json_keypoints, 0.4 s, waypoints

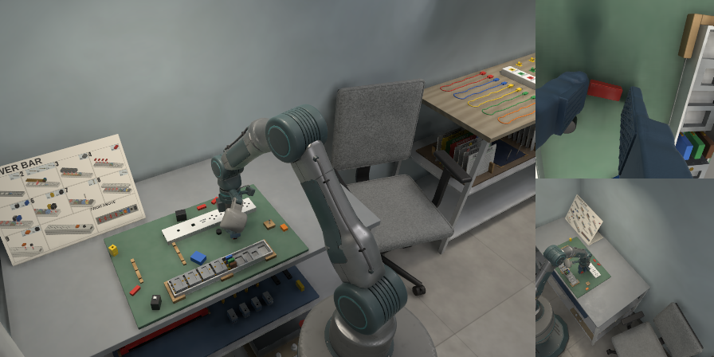R 535 51 843, -18 6 -98, -94 28 19, 34. Base. Camera -285 532 1862, 62 -46 -64, -59 -81 1
{"arm": {"points": [556.7, 44.1, 960.3, 560.2, 43.1, 837.4, 509.5, 58.4, 847.7]}, "base": [0.0, 0.0, 0.000]}

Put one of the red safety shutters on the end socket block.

{"arm": {"points": [557.4, 43.6, 946.7, 560.7, 42.6, 823.7, 510.3, 58.7, 834.0]}, "base": [0.2, -0.2, 0.000]}
